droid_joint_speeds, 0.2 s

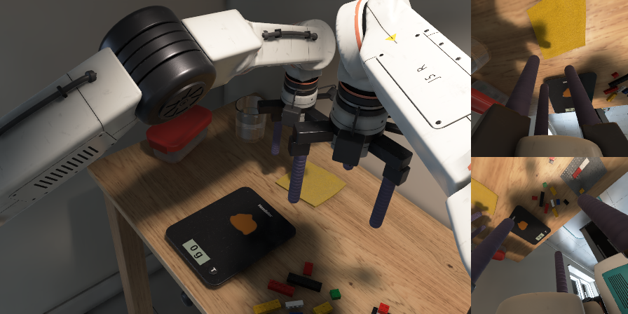R joints 131 12 64 81 101 101 -154, 592 25 282, 0 0 -100, 0 -100 0, 116. L joints 121 -12 -26 61 53 -79 5, 758 274 105, -1 0 -100, 0 -100 0, 50. Torso joints 607. Camera 161 -252 775, 48 57 -66, 78 -62 3

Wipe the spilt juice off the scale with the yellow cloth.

[0.01, 0.00, 0.00, 0.01, 0.00, 0.00, 0.00, 0.00, -0.58, 0.09, 0.05, -0.91, -0.03, -0.25, 0.50, 0.57, -0.001]
